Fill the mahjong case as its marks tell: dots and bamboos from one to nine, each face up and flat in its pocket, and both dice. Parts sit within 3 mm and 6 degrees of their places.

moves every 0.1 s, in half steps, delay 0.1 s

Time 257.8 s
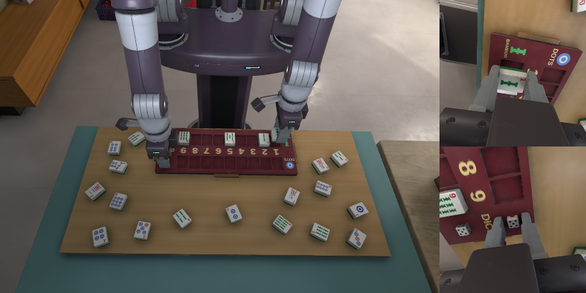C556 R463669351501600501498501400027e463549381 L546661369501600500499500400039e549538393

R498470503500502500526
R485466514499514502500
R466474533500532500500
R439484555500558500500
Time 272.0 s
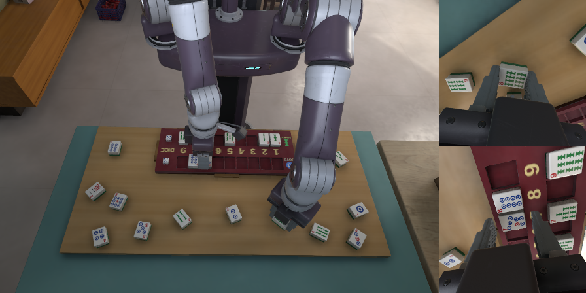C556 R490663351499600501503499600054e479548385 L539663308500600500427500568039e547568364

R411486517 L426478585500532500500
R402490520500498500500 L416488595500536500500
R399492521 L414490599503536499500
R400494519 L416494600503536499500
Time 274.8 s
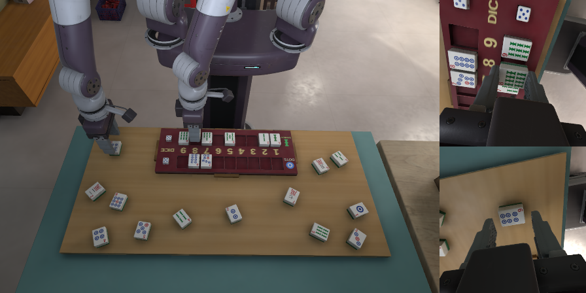C556 R425665363500600500502500600054e440546391 L485662370500600499501501600039e515549397

R502524501e493510486 L502524501e487514491
R501516503500500500460e493512486 L502516501500500500512e495508497
R502506504500500500460 L503508502e496508499
R502500501500500500460e501500498 Le498500499
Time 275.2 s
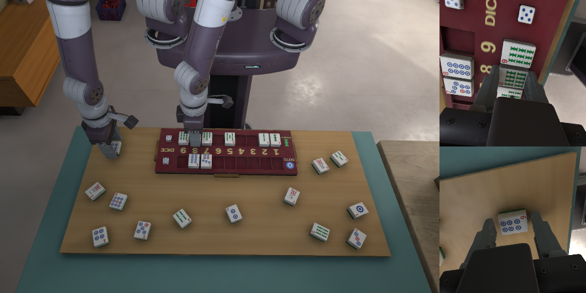C556 R425670362500600500502500600054e438549387 L485668369500600499501501600048e512552395

Re500502500
R502498501
R502498501500500500460
R502494501 L501496503
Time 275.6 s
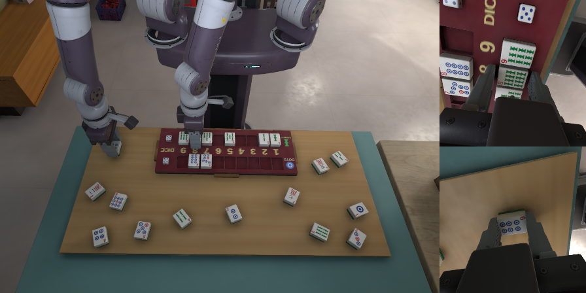C556 R425671362500600501502499600039e438550387 L485668369500600499501501600051e512552395

R502480501 L501482503
R503462502499498502500 L504470501499500502503
R516450501499484502500 L523470498499498502500
R534448496500464500500 L547476495500494500500
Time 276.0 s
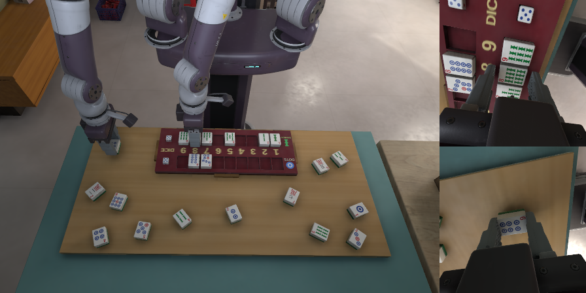C556 R425667362500600500501500600039e439547389 L485665369499600498501502600051e513550396

R557462490501434498500 L577484489501490498500
R577480487501410498500 L605488484501486498500
R587490489501398498500 L619490484500484500500
R589492490500398500500 L622492484500482500500
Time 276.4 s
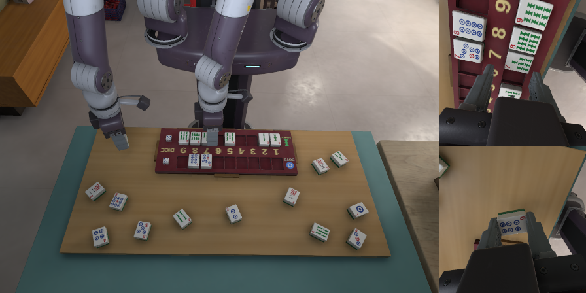C556 R434660361500600500467500594039e447541392 L497662368499600499496501600054e523544395

R587494489500398500500 L622494484499482497500
R588496487501396498500 L622494484499484497500
R588496487501396498500 L620496482499484497500
R588498487499398497500 L620498482499484497500
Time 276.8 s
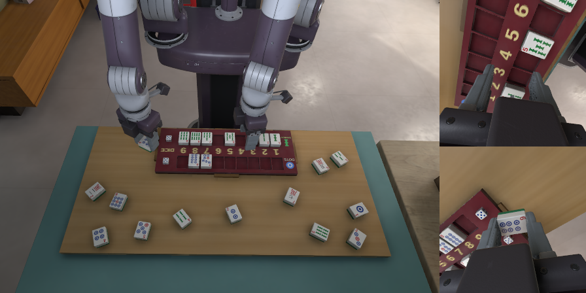C556 R454658358499600500408499538039e458540391 L525660364499600499482501598054e538541392

R588500487501396498500 L622498484499484497500
R588500487501396498500 L622500484499482497500
R587502489501398498500 L622502484499482497500
R587504489499396497500 L622504484501484496500
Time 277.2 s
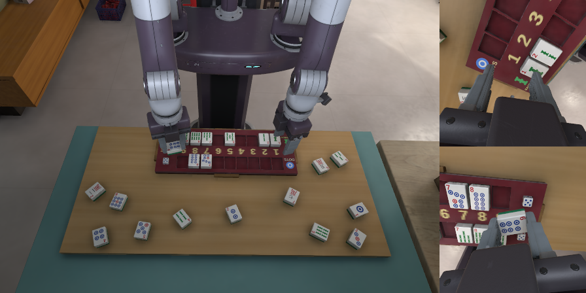C556 R472658355499600500406499465039e468541390 L550660360499600499471501596054e553540389

R586506488499396497500 L619504484501484496500
R586506488501398498500 L618506486501484498500
R577506489501408498500 L609506485499484497500
R566508492501420498500 L594506486501486496500
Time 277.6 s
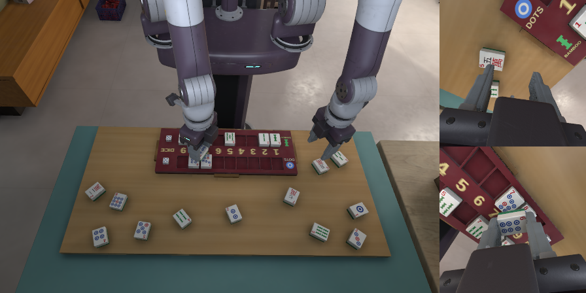C556 R490659352499600500455500410039e478544388 L575661356499600500460500591054e568542387

R545506494499444497500 L563504492
R526504498498468499500 L537502496499496497500
R510500500498486499500 L516500498
L504498501
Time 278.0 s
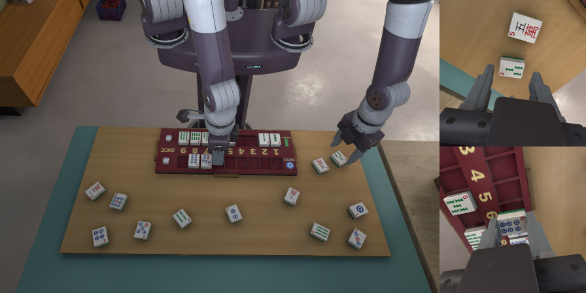C556 R501661350499600500497500400039e484547387 L589663354499600500454500589054e576545386

hold
hold
hold
hold
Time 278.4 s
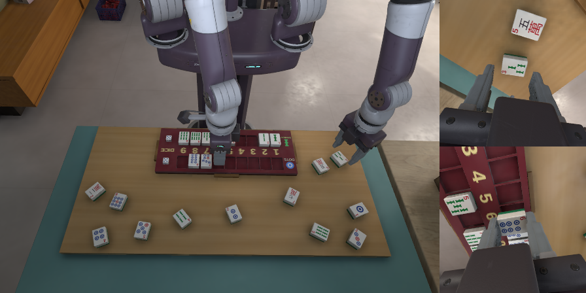C556 R501661350500600500499500400039e484547387 L590663354500600500453500588054e577545386

R496500502 L496498499500498500500
hold
hold
hold
R496508502e497512501 L497506505e499510502
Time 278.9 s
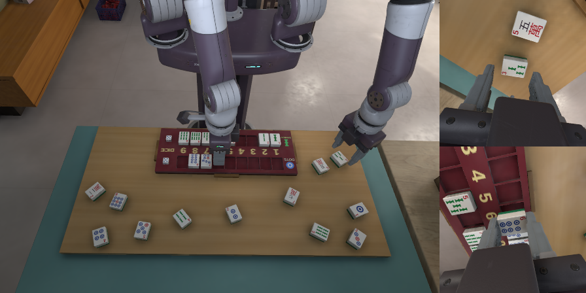C556 R501661350500600500499500400039e484547387 L590663354500600500453500588054e576545386

R496518502501500498500 L496518507e499516497
R496526502 L495526504
R499526502 L496526502
R499524502 L499524502
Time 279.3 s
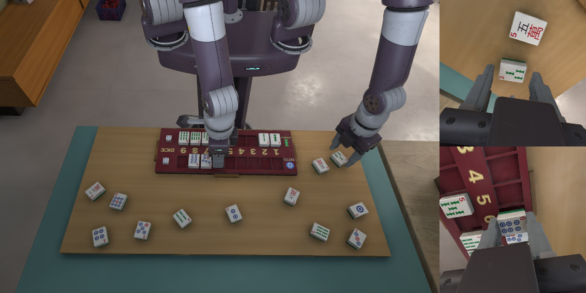C556 R500665350500600501499501400039e484550386 L589667354500600500453500588054e576548385

R500516500 L501516503
R498510503
R498502503 L498500503
hold
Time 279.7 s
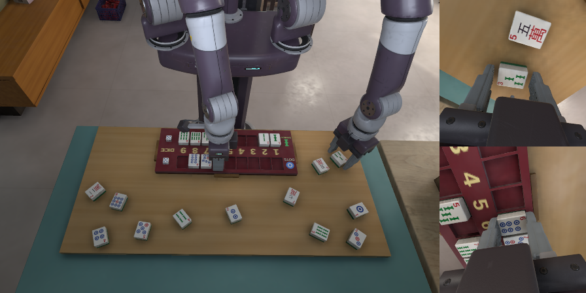C556 R500669350500600501499501400039e485553384 L589670354500600500453500588054e577551383

R499500502500500500512 L497498501500500500460
L499498502500500500460
L499498502500500500460
hold
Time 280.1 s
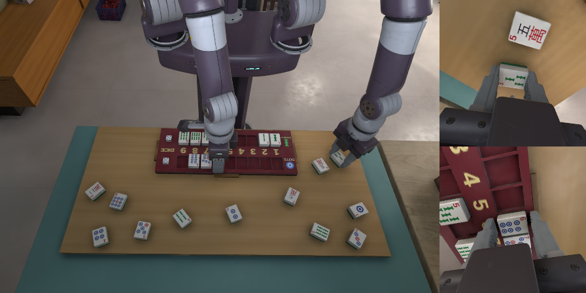C556 R500669350500600501499501400051e485553384 L589670354500600500453500588039e577551383

R499494502 L499496502
R499482502 L499480502
R496470499 L496462502500502500500
R483468489500502500503 L479448505500506500500
R469474472 L456446511500510500500
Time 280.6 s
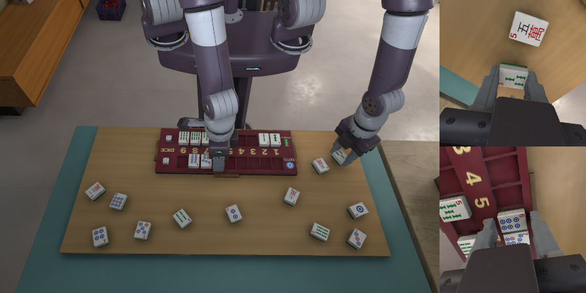C556 R500666350500600500499500400051e484551385 L589667354500600500453500588039e577548385

R445480446500504500500 L427460518500516500500
R427486426500506500500 L401478525502522501500
R418490418499508502500 L387490528502526501500
R416494417497508501500 L387492528502526501500
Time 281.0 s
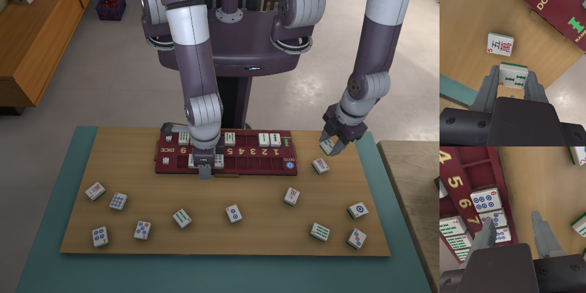C556 R490661339501600501496501400054e477551382 L575659358501600500463501593039e567541391

R416496417497508501500 L388496530501526503500
R416498417497508501500 L387500532501526503500
R416502417498508503500 L386504529501526503500
R419506416498508503500 L389506529501526503500
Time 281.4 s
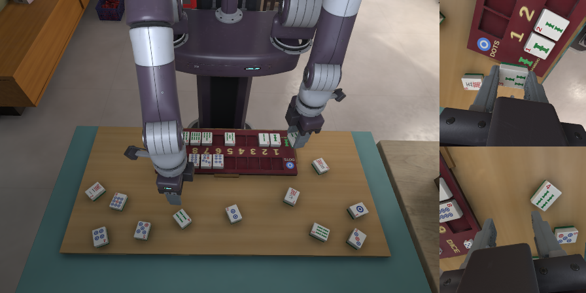C556 R473661322501600501490501401054e467557373 L552658363501600500481501598039e553538394

R426510424496508502500 L397508527501524503500
R437510436 L413510526502520504500
R457508456497504501500 L440508517502514504500
R477504477 L466506511501508503500
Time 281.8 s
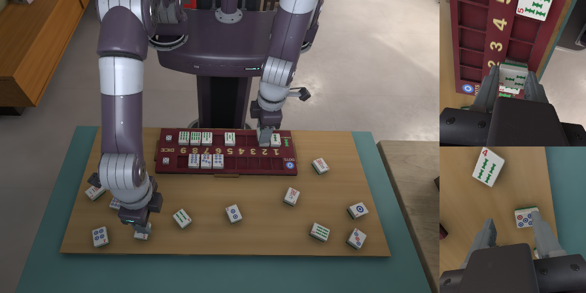C556 R457663305501600500485500401054e459569365 L531660368501600500498500600039e541539396

R492500490 L486502507
R499498497
hold
hold
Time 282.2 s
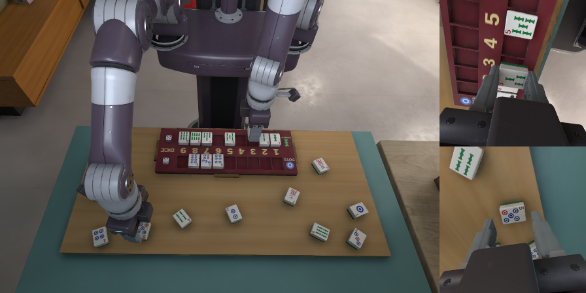C556 R454663302500600499484499401054e458572363 L526661370500600500502500600039e538540396

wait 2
L502500501
R503498502 L503500502
hold
L502498501
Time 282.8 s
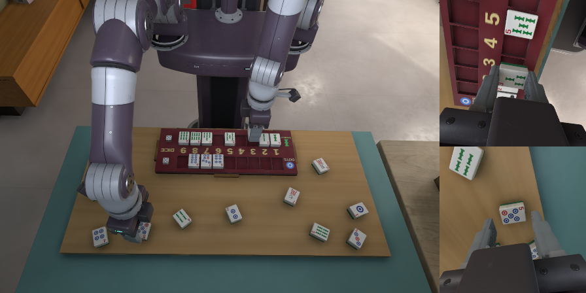C556 R454663302500600499484499401054e458572363 L527661370500600500502500600039e538540395

hold
hold
R501506503499502502500 L502508501
R499516502 L503518499499500502500
R500524500 L501526498
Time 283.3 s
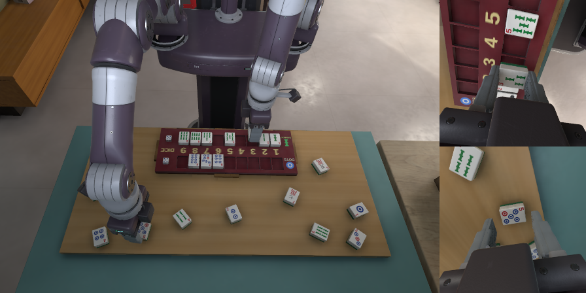C556 R454664302500600499483499401054e458572363 L527662369500600500502500600039e538541395

R500528500 L500528500
R502522501 L501524503
R501514503500500500460 L501516503499500502512
R501506503500500500460
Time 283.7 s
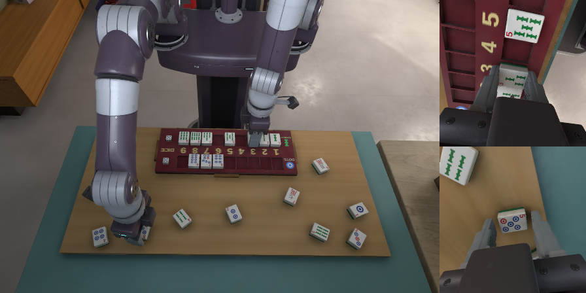C556 R454670302500600499483499401054e458576362 L527667369499600500501500600039e537545391

R501500503500500500460
R501500503499500502490 L502500501
R502496501500500500490 L502498501
R502482501500500500490 L502484501
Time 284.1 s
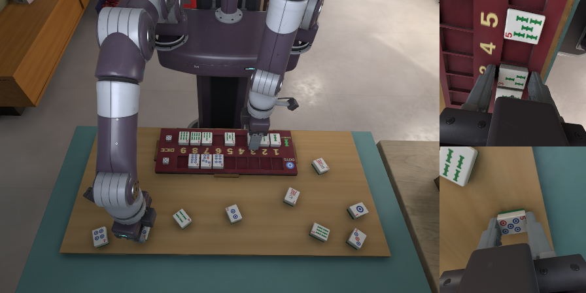C556 R454670302499600499483499401039e458577361 L527668369499600500501500600051e537545390

R502462504 L501468498500498500500
R517448518 L511466483500490500503
R535446534500498500500 L524472458500480500500
R564460555500494500500 L543482423500466500500
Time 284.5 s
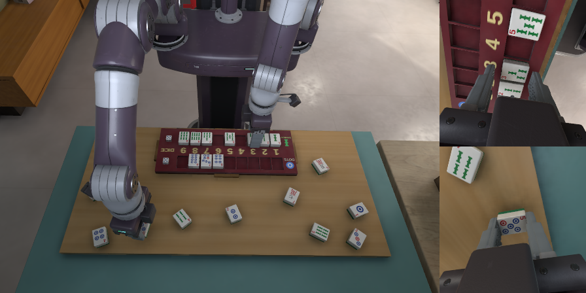C556 R455664303499600498483498401039e459571363 L528664368499600500499500600054e539542393

R588478574501492498500 L557486394498452499500
R598488583503492499500 L565490382498446499500
R599492589503492499500 L567494379498444499500
R599496589503492499500 L566498381498444499500
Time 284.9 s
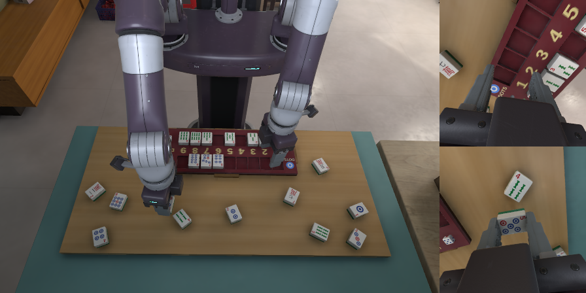C556 R472659317499600498488498401039e467558372 L538660348499600499468500595054e546545385

R598498588501492498500 L565500379498446499500
R596502587501492498500 L565502379498446499500
R597506585503492499500 L563506381498446499500
R589510579503492499500 L558510392498450499500
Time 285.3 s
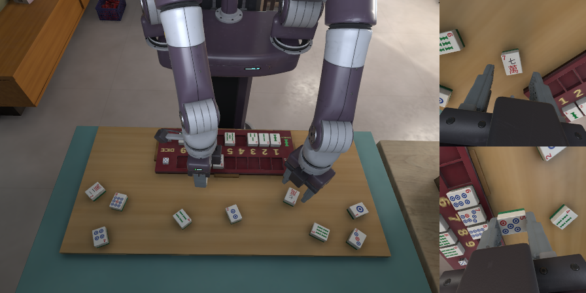C556 R492659335499600497493497400039e479551382 L552660322499600500433499575054e554555372

R577510569502494497500 L549510405497458498500
R552506547502496497500 L534508436497470498500
R530504530 L519506465497482498500
R512502515 L506502485
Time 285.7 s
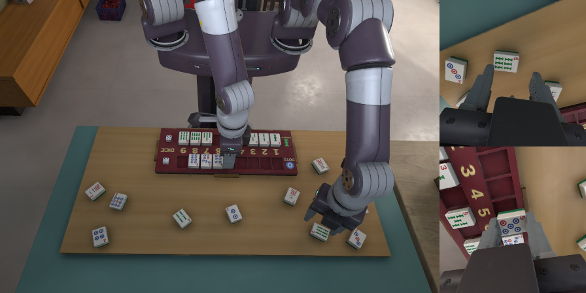C556 R508661348499600498498498400039e487549388 L563662303500600500414500551054e560570362

hold
hold
hold
hold
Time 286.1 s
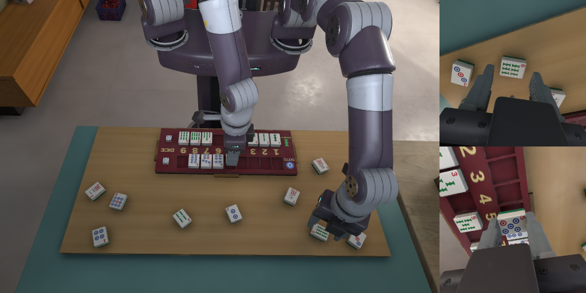C556 R509661350500600499498499400039e488549388 L564663301500600499413501548054e560572361

hold
hold
R498500503 L496498502
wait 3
R497506501 L502506501500498500500
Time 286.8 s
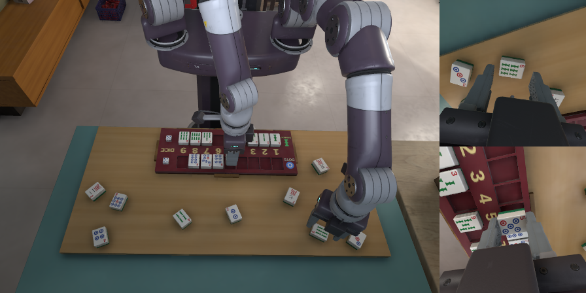C556 R509661350500600499498499400039e488549388 L563663301500600499413501549054e560572361

R497516501 L503516502
R497524501 L501524503
R497526501497498501500 L501526503
R499520502 L499522504
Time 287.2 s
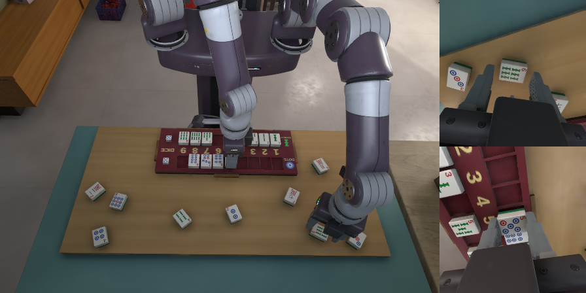C556 R509665350500600499498499400039e489552387 L564667301500600499412501548054e560574361

R498514503500500500512 L499516502499500502460
R499508502 L499506502499500502460
L499502502500500500460
hold
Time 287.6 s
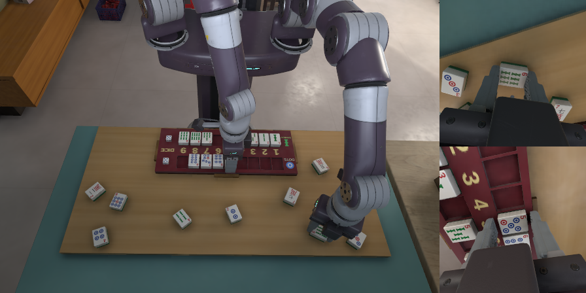C556 R509668350500600499498499400051e490554385 L564670301499600499412500548039e560576360

R499496502 L499498502
R499482502 L499482502
R496470499498502499500 L497464505500498500500
R481470492498516499503 L486450517500486500500
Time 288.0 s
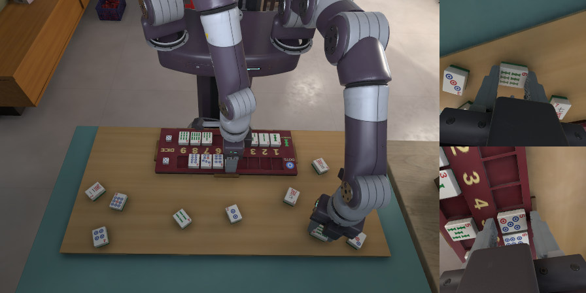C556 R509666349500600499498499400051e490553386 L564668301500600499412500548039e560575360

R460478480500536500500 L469448535500472500500
R433484460498566499500 L446462558500452500500
R409486441497590498500 L429478577502434501500
R398490436497600498500 L418488589503426502500
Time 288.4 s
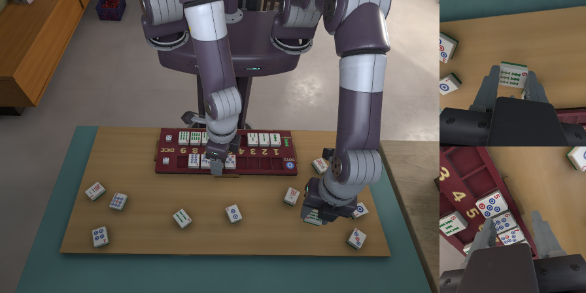C556 R499662343500600498464498407054e484550385 L556660309500600498403501523039e557564366

R397492435497602498500 L417490591503424502500
R397494435496602499500 L418492592503424502500
R397494435496602499500 L418494592503424502500
R397496435497602498500 L418496592502424501500
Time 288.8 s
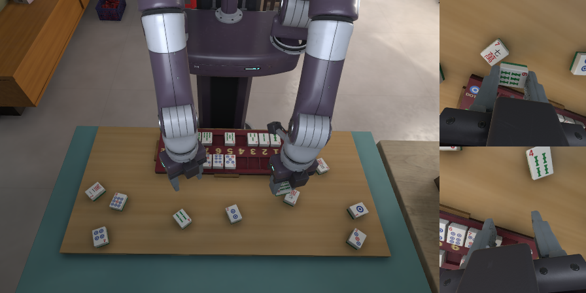C556 R477661329500600496410498456054e472552379 L539658328500600498405500468039e548552376

R397498435495602497500 L420498590503424499500
R397500435495602497500 L420500590503424502500
R397502435495600497500 L420502590503424502500
R397504435493602496500 L420504593502422501500
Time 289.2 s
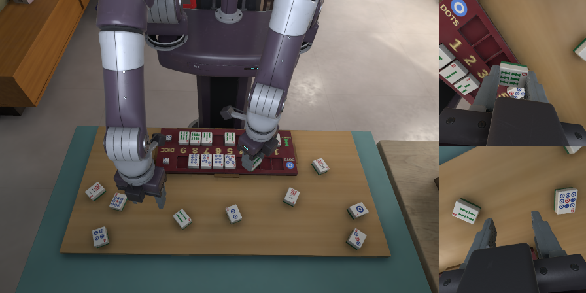C556 R456661315499600495404501529054e460558373 L522658346501600499436500423039e538546385

R401506436493600496500 L421506592502424501500
R409506441493590496500 L428508584502432501500
R421508449495578497500 L437506571502440501500
R446506466497556498500 L456504550502458501500
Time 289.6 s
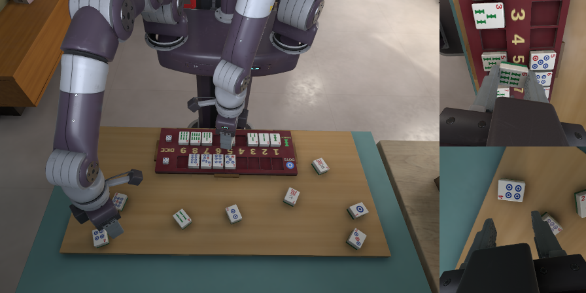C556 R438662303499600493439505579054e449569366 L508659362502600500477500403039e528544394

R470504480496532499500 L475504529501476503500
R490500491496514502500 L493502514501490503500
hold
hold
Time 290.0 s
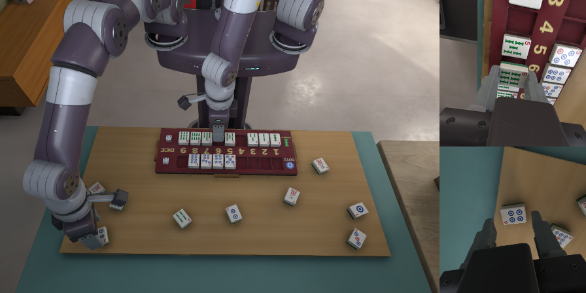C556 R429663298498600492464507593054e445575363 L501660369501600500498500400039e524544397

hold
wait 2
R503496502
R505496503 L503498502
hold
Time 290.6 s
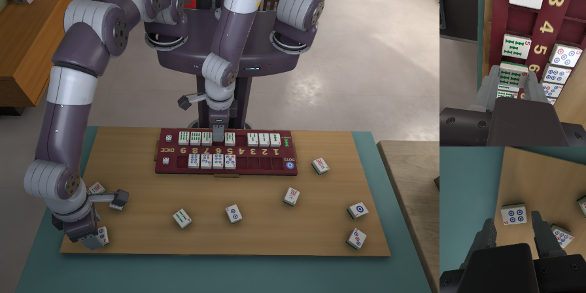C556 R429663298498600491463507593054e445575364 L501660369501600500498500400039e524544397

hold
hold
R502508501501502498500 L502508501499498497500
R500518500 L502518501
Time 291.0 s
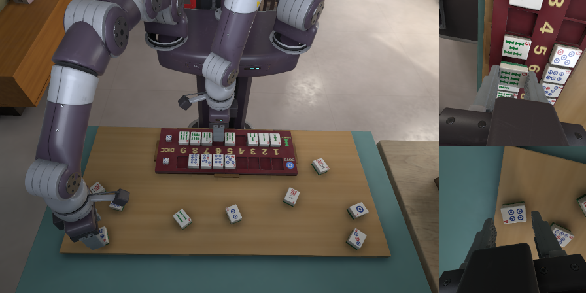C556 R430663298498600491463507593054e445575364 L501661369501600500499500400039e525544397

R500528500498502499500 L502526501498500499500
R500528500 L502528501
R502524504 L502524504
R503516502500500500460 L502516504498500499512
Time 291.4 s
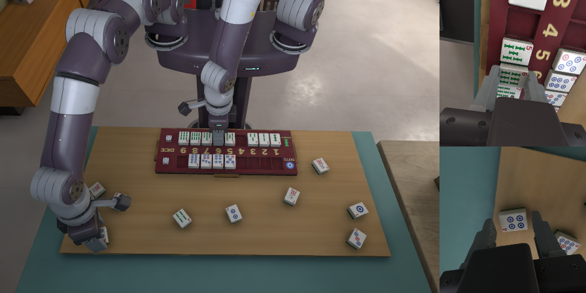C556 R429669298498600491465508593054e445579362 L501666369502600500499500400039e522548395

R503506502500500500460 L502508501
R502500501500500500460
R501498503500500500490
R501496503500500500490 L502496501
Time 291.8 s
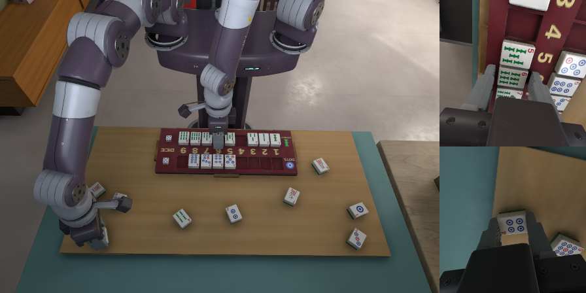C556 R430671298499600492465507593039e445580362 L501668369503600499499499400051e521549394

R501480503500500500490 L502482501
R505460503 L504470501
R521448512499502502500 L523470491500508500503
R544446525500506500500 L545478477502516501500
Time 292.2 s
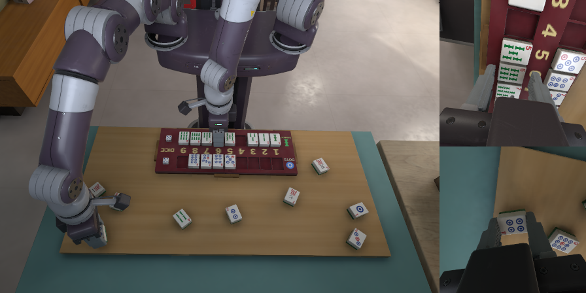C556 R430666298499600491465508593039e445578363 L502664369503600499498499400052e522547395

R575460543502510501500 L578484456502528501500
R602478559503512499500 L604488440500538500500
R617486567503512499500 L616490431500544500500
R615490568503514499500 L618492433500546500500
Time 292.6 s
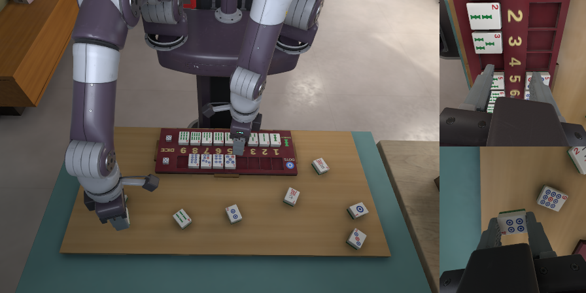C556 R447659308497600492472507596039e453564368 L519661359501600500476500403054e533544392

R615492568503514499500 L619494431498546499500
R616494568501514498500 L619496431498544499500
R616496568502514497500 L619498431499544497500
R614498570504514498500 L619498431499544497500
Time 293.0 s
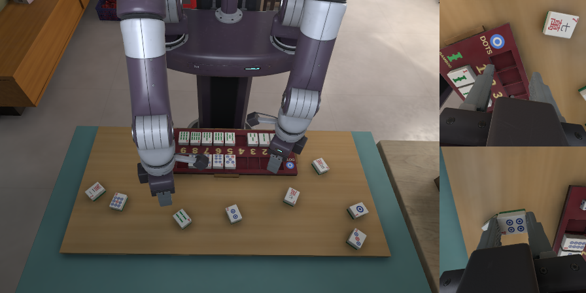C556 R471658322496600492482507598039e466554376 L544660344500600500446500416054e547546384

R616500568503514499500 L619502431499544497500
R616504568501514498500 L616504431498546499500
R616506568501514498500 L616506431498546499500
R613506569501514498500 L615506433498544499500
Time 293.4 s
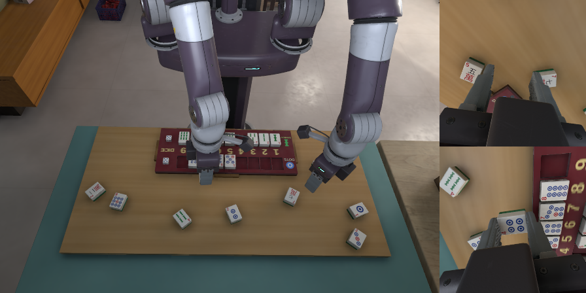C556 R495659336495600493492506599039e479551383 L569661329499600501421500438054e561551377

R603506562501512498500 L605506438497540498500
R588506555502510497500 L592508446497534498500
R559506538502508497500 L562506462498524496500
R533504522 L533502479499514497500
